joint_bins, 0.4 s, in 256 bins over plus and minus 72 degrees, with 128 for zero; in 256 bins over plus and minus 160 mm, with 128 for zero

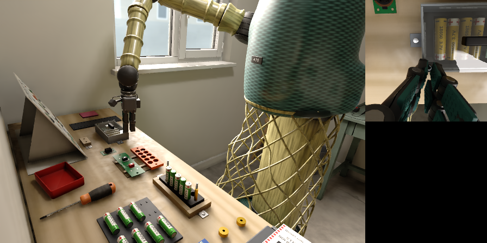R joints 113 33 31 110 -84 -41 -112, 670 -218 56, 1 0 -100, -7 -100 0, 8. Torso joints 750. Base. Camera 872 729 484, -41 -83 -38, -91 42 6

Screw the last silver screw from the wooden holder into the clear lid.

129 123 125 127 132 132 206 0 129 128 128 128
